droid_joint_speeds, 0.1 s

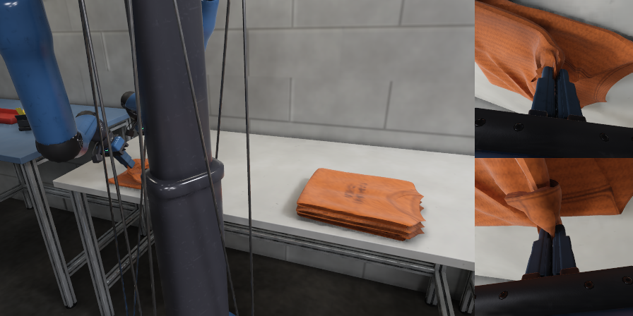R joints -7 21 64 -23 -92 68, 543 -245 87, -6 -40 -91, 86 45 -25, 7. L joints -26 5 84 28 -75 -38, 433 -67 89, 3 -52 -85, 87 44 -24, 7. Torso joints 816. Base. Camera -735 318 599, 73 -56 -40, -62 -79 -3

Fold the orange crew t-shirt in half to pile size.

[-0.03, 0.22, -0.49, 0.01, 0.19, 0.11, 0.95, 0.11, 0.13, -0.30, 0.08, 0.06, -0.17, 0.93, 0.000, 0.000, 0.000, 0.00]
